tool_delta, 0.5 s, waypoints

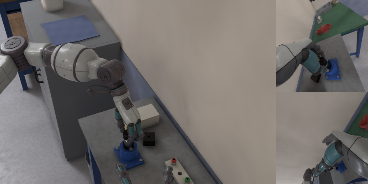R 18 762 541, -11 -17 98, 92 35 16, 119, tips 21 -14 152, 30 130 154, 6 130 155. L -41 978 871, -2 100 0, -67 -1 75, 38, tips 21 -28 153, 35 -85 155, 9 -87 155. Base. Camera 1123, 0 66 75, 100 0 0

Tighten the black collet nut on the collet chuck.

R500500500t500500500i500500500 L500499501502500416507t500503500i499494500m500496500 B500500500
